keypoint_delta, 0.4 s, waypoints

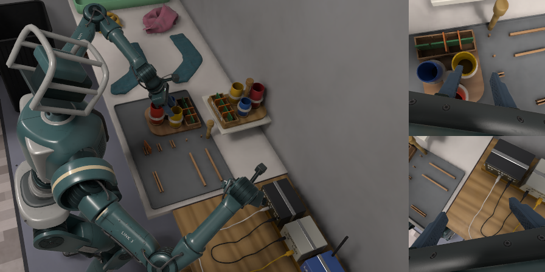R 249 1089 650, 19 86 47, 92 1 -40, 110. L 5 1227 1118, 49 87 -1, -2 0 -100, 50. Base. Camera 1369, 9 78 62, 99 -11 0

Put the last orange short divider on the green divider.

R500500500 L478508482467506482501506460 B500500500
